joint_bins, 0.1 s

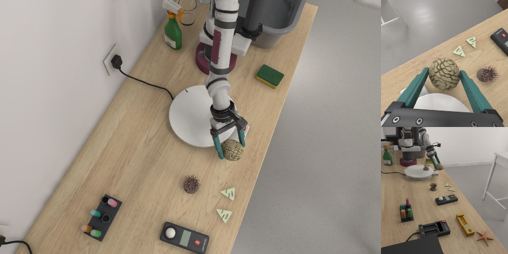R joints -18 26 121 60 22 78, 391 202 120, 29 41 -86, 81 -58 0, 71. Camera 729 202 983, -38 -16 -91, -41 91 1

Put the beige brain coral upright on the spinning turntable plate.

138 119 138 129 130 122 213
